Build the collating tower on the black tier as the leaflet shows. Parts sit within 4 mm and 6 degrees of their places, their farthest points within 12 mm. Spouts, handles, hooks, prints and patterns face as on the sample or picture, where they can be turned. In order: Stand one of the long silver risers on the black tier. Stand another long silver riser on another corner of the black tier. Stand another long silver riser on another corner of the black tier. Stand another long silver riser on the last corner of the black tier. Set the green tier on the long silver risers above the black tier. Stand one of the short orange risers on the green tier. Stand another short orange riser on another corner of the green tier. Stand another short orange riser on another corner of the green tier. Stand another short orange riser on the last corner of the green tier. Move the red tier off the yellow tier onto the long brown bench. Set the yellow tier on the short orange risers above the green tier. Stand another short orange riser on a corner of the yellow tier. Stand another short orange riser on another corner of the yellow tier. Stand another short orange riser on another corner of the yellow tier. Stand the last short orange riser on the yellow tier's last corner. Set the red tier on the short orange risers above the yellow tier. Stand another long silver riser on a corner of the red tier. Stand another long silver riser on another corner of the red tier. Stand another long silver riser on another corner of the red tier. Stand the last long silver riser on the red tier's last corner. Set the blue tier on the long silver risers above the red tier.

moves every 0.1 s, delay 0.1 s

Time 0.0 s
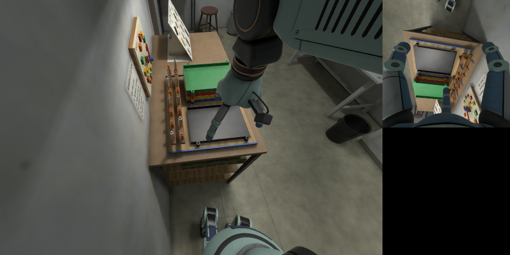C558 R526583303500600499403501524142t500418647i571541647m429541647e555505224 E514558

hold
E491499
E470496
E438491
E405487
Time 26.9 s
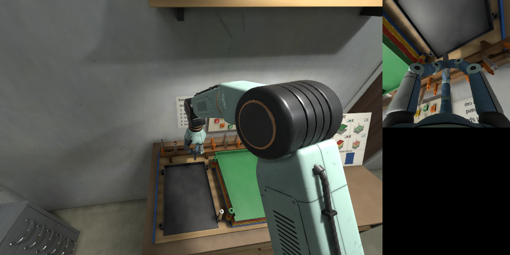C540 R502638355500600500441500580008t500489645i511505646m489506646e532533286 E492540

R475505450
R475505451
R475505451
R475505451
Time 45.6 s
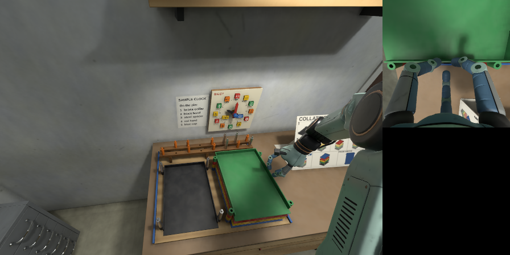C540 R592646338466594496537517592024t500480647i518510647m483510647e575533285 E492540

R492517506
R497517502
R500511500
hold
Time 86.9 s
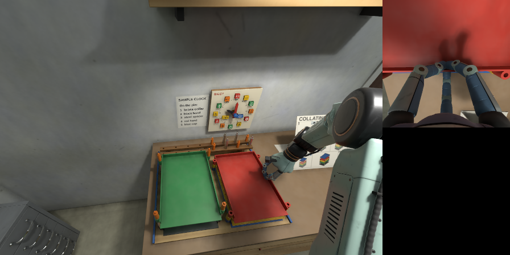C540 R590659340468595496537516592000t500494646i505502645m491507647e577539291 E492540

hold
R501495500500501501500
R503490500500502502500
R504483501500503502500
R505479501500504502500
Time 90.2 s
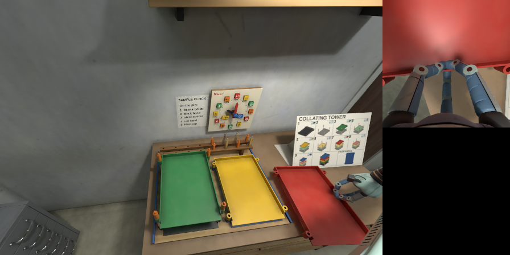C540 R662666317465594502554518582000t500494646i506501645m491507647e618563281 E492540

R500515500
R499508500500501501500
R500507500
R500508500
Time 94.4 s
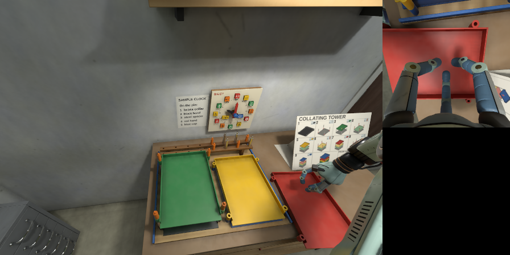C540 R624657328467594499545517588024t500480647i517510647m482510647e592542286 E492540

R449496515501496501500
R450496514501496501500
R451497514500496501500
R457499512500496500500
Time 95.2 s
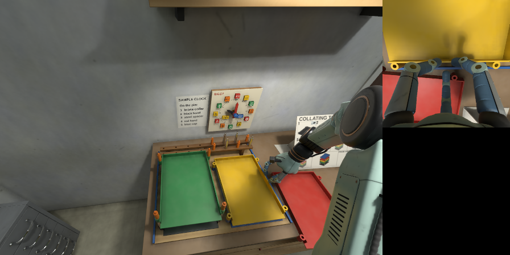C540 R591657337467594496537517591024t500480647i517510647m482510647e577537289 E492540

hold
hold
hold
R498508504
R495516508
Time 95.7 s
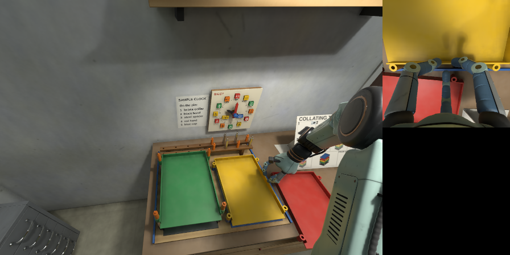C540 R591658338466594496536517592024t500480647i517510647m482510647e577538290 E492540

R496519507
R498518502
R500511500
hold
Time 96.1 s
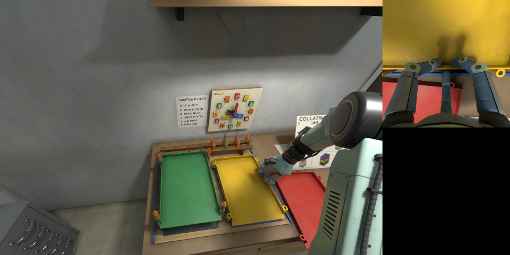C540 R590666339466594496536517592024t500480647i517510647m482510647e579542294 E492540

R500500500
hold
Rt500505500i496497500m504498500
hold
Rt500506500i496497500m504497500
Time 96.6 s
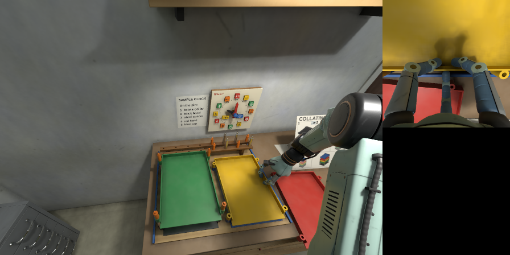C540 R590666340466594496536517592020t500483647i516509647m484509647e579542294 E492540

Rt500506500i495498500m505497500
Rt500506500i495498500
Rt500506500i495498500m505497500
Rt500507500i495497500m501500500
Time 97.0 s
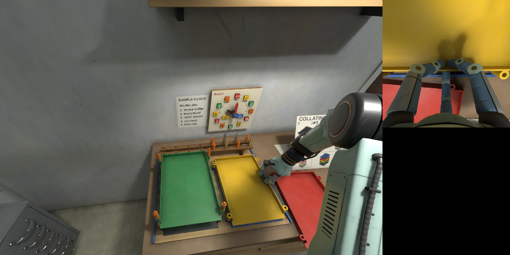C540 R590666340466594496536517592009t500489648i511506647m488507647e579542294 E492540

Rt500507499i495497500
Ri494497500
Rt500509495i492495494m510493494
Rt500520487i478487482m525484482
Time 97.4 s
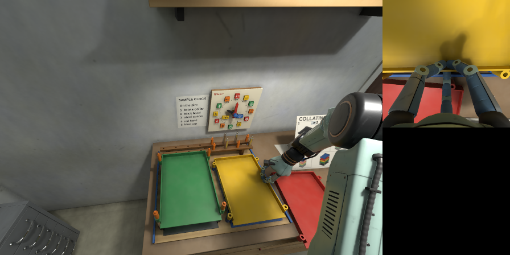C540 R590665340466594496536517592004t500492648i507504648m488509648e579542294 E492540

Rt500530478i468481467m536478468
Rt500531476i466480464m538476464
Ri467480465
hold
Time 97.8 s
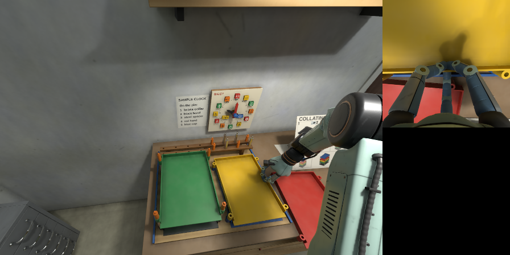C540 R590666340467594496537517592000t500495646i505504645m490508646e578542294 E492540

hold
R501495500500501500500
R503490500500503501500
R505483500500504502500
R505480500500505502500
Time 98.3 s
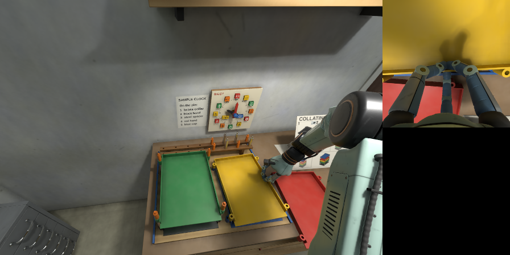C540 R591663340467594497539517590000t500495646i505503646m490508646e578540292 E492540

R505480501500505502500
R503486500500504502500
R502492500
hold
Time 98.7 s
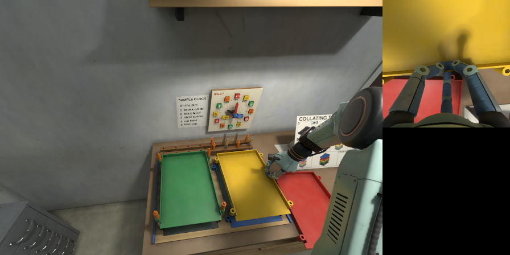C540 R592656340466594500545516588000t500495646i505503646m490508646e577537289 E492540

hold
hold
R500497500500500502500
R500493500
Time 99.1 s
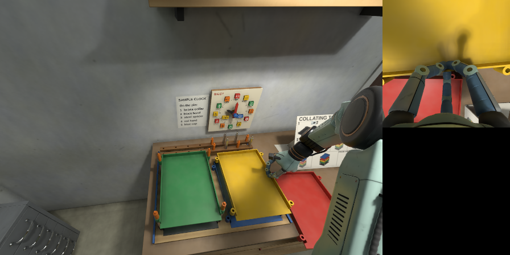C540 R592656340466594500545517588000t500495646i505503646m490508646e578537289 E492540

R500484500
R500475500
R500465500
R498458500
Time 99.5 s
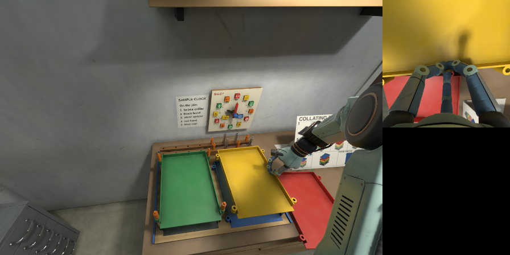C540 R592646340466594500545517588000t500495646i505503646m490508646e575533285 E492540

R495452499
R491451498
R483454498499500502500
R475460498
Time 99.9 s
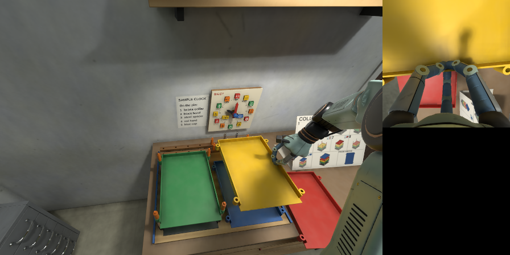C540 R588626339466594500545517588000t500495646i505503646m490508646e568525276 E492540

R466469497
R459479495500499503500
R454489494
R452496495
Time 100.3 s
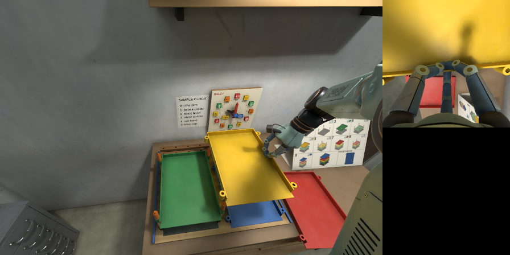C540 R571617337465594499544517588000t500495646i505503646m490508646e560520268 E492540

R449502495499500502500m536476465
R448506494
R450508494
R450508494500500503500
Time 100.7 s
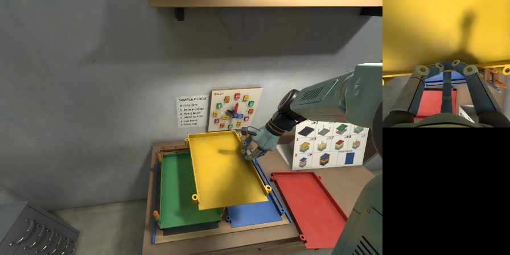C540 R549619335465594498544518588000t500495646i505503646m490508646e554518263 E492540

R449508494
R451508495
R454508495
R459509496499500503500
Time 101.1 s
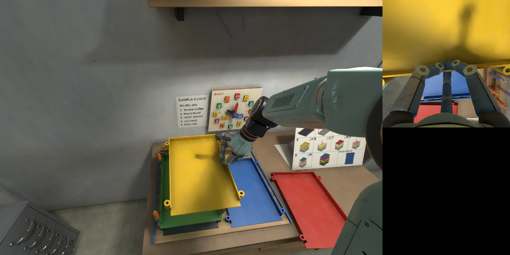C540 R528623333464593498544518588000t500495646i505503646m490508646e550517261 E492540

R468509497
R478509498
R488506499
R494503499
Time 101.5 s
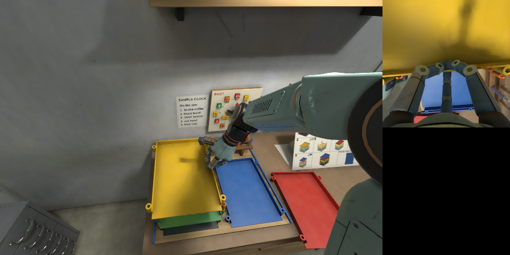C540 R517627332463593498544519588000t500495646i505503646m490508646e548518263 E492540

hold
hold
hold
hold
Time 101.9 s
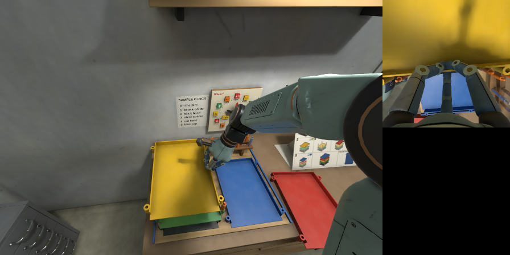C540 R517627331463593498544520588000t500495646i505503646m490508646e547518263 E492540

hold
R501500500
R503500500
R505500500
R505500500
R505501501
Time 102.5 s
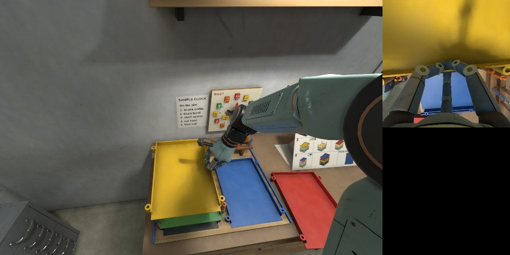C540 R518628332463593498544520588000t500495646i505503646m490508646e548518264 E492540

R505501501500500501500
R505500501
R505500500
R504501500
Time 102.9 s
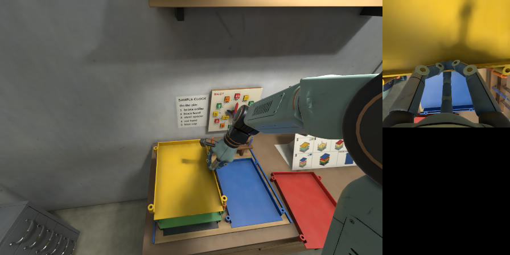C540 R520628332463593498544519588000t500495646i505503646m490508646e548518264 E492540

R503502500500500501500
R502503500
R501504500
R500504500
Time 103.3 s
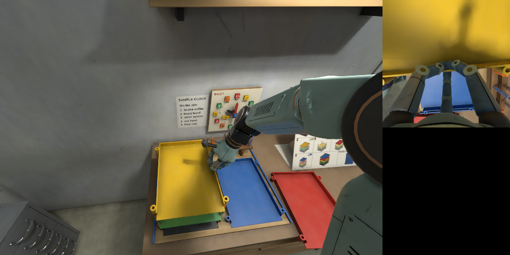C540 R521630332463593498544519588000t500495646i505503646m490508646e548519265 E492540

R500504500
R500504500500500501500
R500504500500500500500
R500504500
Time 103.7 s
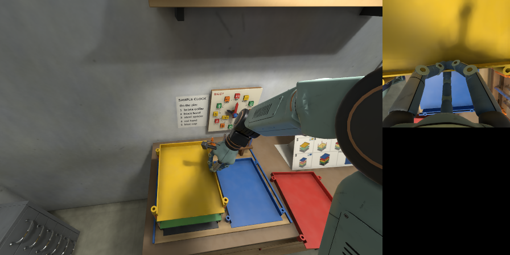C540 R521632332464593498544519588000t500495646i505503646m490508646e548519266 E492540

R500504500500500500500
R500503500500500500500
hold
R500502500500500501500
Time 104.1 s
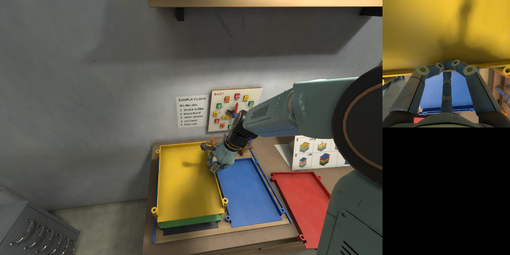C540 R521633332466594498544518588000t500495646i505503646m490508646e548519267 E492540

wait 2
R500503500500500500500t500516490i480489485m521486486
Rt500499500i499500500m501500500
R500502500t500498500i502501500m498501500
Rt500496500i503502500m497502500
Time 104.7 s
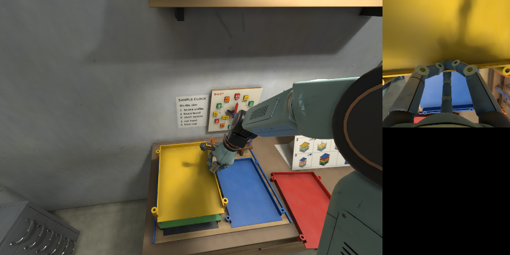C540 R521633332466594499544517588002t500493646i507503646m490508647e548519266 E492540

R500501500t500488500i508505500m491504500
R500498499t500480499i512508500m485507499
R500489499t500482500i512508501m489505500
R502480502t500493500i508505500m497500500
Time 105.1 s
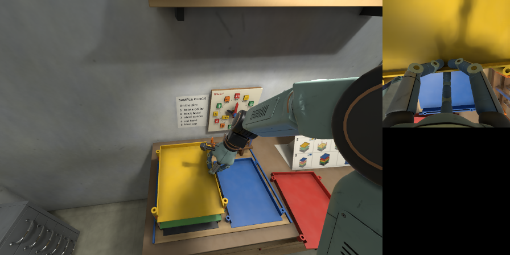C540 R521633332466594498544518588027t500478646i516509646m479513646e548519265 E492540

R511476512500500498500i503502500
R521479524500501496500t500503500
R529489533500501495500
R534498538500501494500
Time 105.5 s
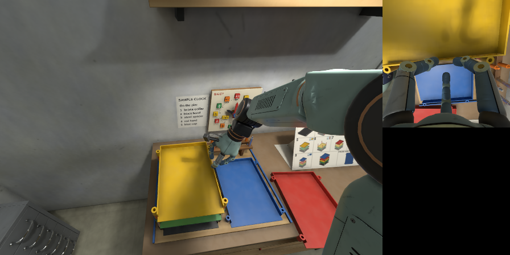C540 R528623339469595499546516588033t500475646i521512646m479512647e549519267 E492540

R536502540500501494500
R536503540500502494500
R536505540501502493500
R535507539501502493500
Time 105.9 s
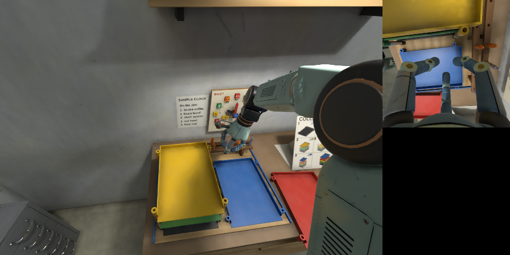C540 R543624356478597499549512587032t500476646i521512646m479512646e552526280 E492540

R535509540501501494500
R534511539501501494500
R534513539500502493500
R534513539500502493500
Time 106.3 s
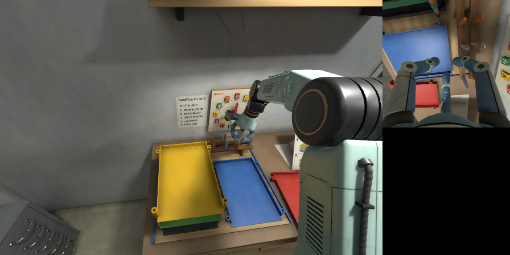C540 R559628373487599499551508586032t500476646i521512646m479512646e557538295 E492540

R535514539501501494500
R534514538501501494500
R533516537501501494500
R529519533501501495500
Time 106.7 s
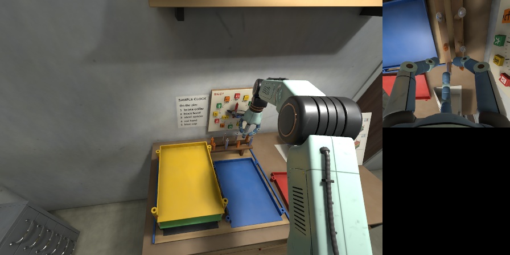C540 R574634390495600499553503585032t500476646i521512646m479512646e563555309 E492540

R519521522501501496500
R509521511
R501512503
R500504500
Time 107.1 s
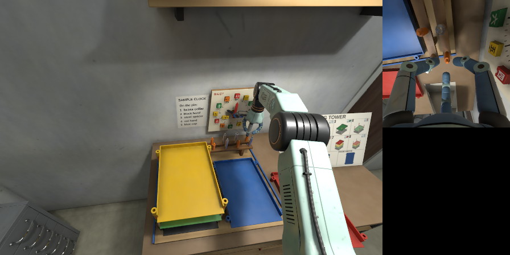C540 R582643398500600499554501584032t500476646i521512646m479512646e565566314 E492540

hold
R500500500
hold
hold
R500508500t500504500i496498500m504498500
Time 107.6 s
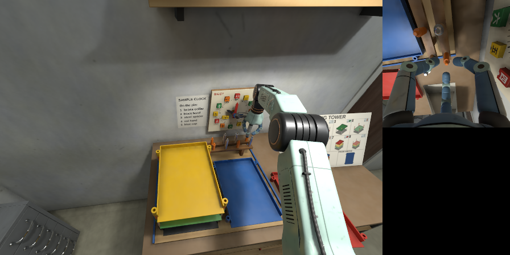C540 R582643398500600500554500584032t500476646i521512646m479512646e565565314 E492540

R500517500
R500520500500501500500m504498500
R500517500t500504500i496498500m504498500
R500511500i496498500m504498500
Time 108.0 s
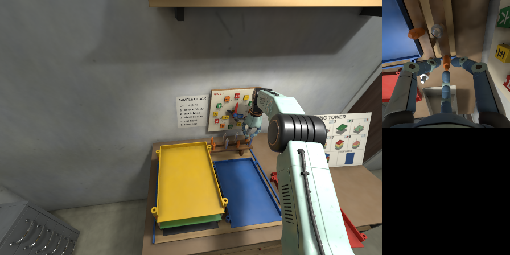C540 R582649398500600500555500584024t500480646i517510646m483510647e565568315 E492540

Rt500504500i496498500m504497500
Rt500504500i496497500m504497500
Ri496497500m504497500
Rt500504501i496497500m505498500
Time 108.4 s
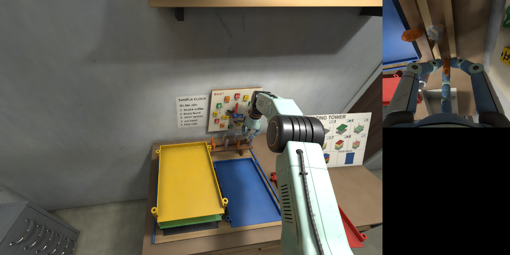C540 R582651398500600500555500584014t500485646i513507647m487507647e565568315 E492540

R500498500t500500501i499500499m501500499
R500490499t500511494i485492490m515491490
R499479499t500522485i472484477m528484477
R497466495t500529478i465480467m536479466
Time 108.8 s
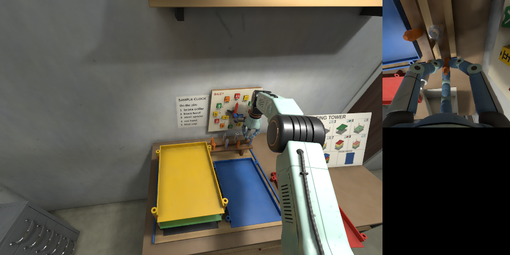C540 R581648398500600500555500584009t500487646i511506646m489506646e565566314 E492540

R494458490t500528480i466480469m535480468
R489457480t500527481
R485462471
R481468464
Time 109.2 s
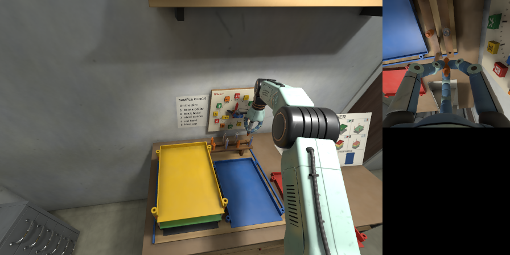C540 R578631391500600500555500584008t500489645i510506645m490506645e562550305 E492540

R479475460
R478478458
R477480458
R477481457
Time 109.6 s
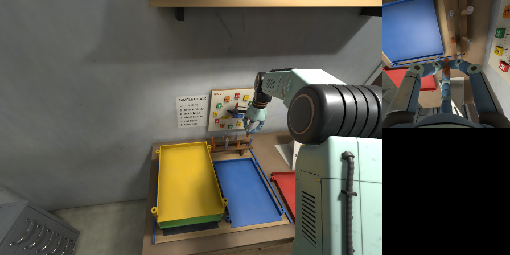C540 R569620374500600501555499584008t500489645i510506645m490506645e556532288 E492540

R477484457
R476487456
R475489455
R475492454
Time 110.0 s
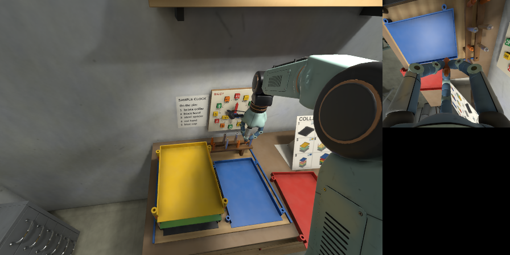C540 R558614355500600501555499584008t500489645i510506645m490506645e551521271 E492540

R475495454
R475498454
R475499454
R475500455
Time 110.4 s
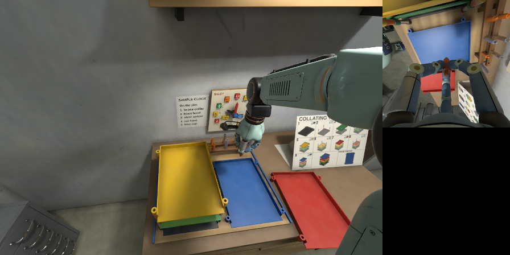C540 R548612335500600501555499584008t500489645i510506645m490506645e549514252 E492540

R475500455
R475500455
R475500454
R476499455
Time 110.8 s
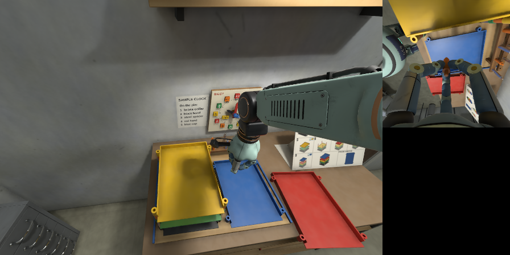C540 R537612315501600501555499584008t500489645i510506645m490506645e551512235 E492540

R478500459
R483505470499500501500
R490508484
R495506494
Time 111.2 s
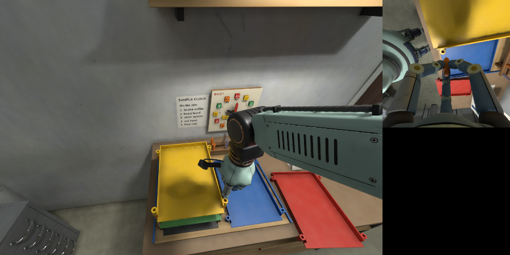C540 R529613300500600501555499584008t500489645i510506645m490506645e556512227 E492540

hold
hold
hold
hold
R501507501499500500500
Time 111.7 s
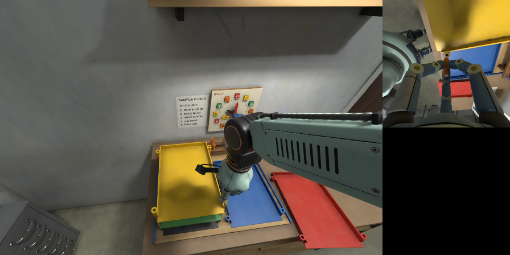C540 R528614299500600500555500584008t500489645i510506645m490506645e556512227 E492540

R502514501
R502516501499500500500
R501514501
R501512500
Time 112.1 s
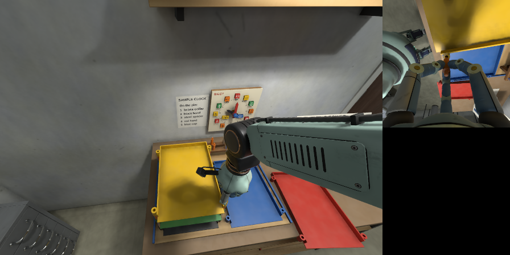C540 R529620299500600499555501584008t500489645i510506645m490506645e554512231 E492540

R500511500
R500510500
R500511500
R500508500
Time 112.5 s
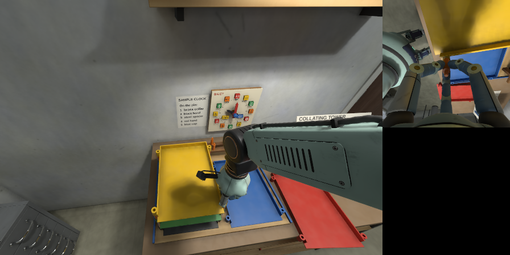C540 R529624299500600499555501584007t500489645i510506645m490506645e553512233 E492540

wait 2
R500505500t500514492i481489487m520488487
R500503500t500501500i499500500m501500500
R500502500t500498500i502501500m499501500
R500499500t500496500i503502500m497502500
R500490500t500491500i507504500m492504500
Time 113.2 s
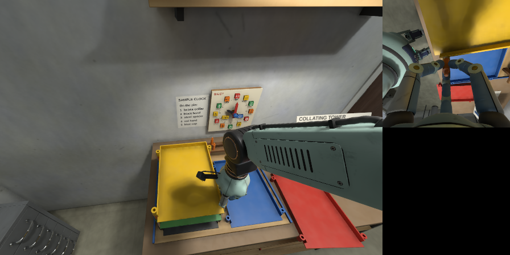C540 R529624299500600499555501584012t500486645i512507645m488507646e554512233 E492540

R500478500t500489501i509505501m491505500
R502466504500499500500t500493501i507503501m493504501
R505463511500498500500m497502501
R511482526500495500500
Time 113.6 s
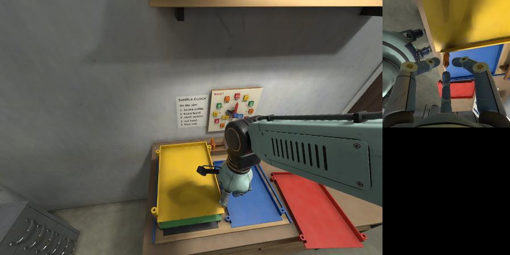C540 R529613301500600499554501584031t500476646i520512646m480512646e555512228 E492540

R517505541500493499500
R520516548500492499500
R521518548500492500500
R521518547501492500500
